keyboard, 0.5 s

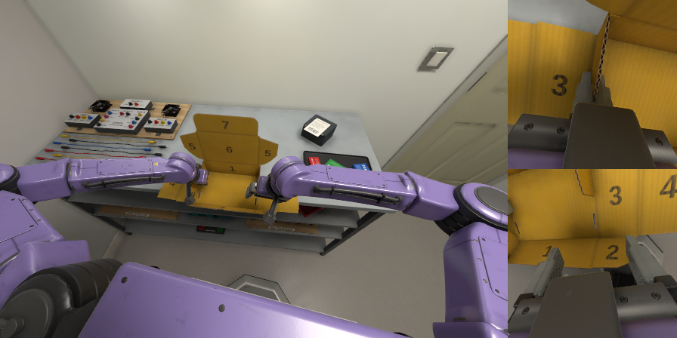R 28 520 281, -27 93 26, 96 29 -5, 89. L -208 606 395, 4 93 38, 99 0 -11, 6. Base. Head 13 53. Camera 1475, 0 80 60, 100 0 0

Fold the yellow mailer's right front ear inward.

R> a18 f45 s61 k2 q10 l3 z5
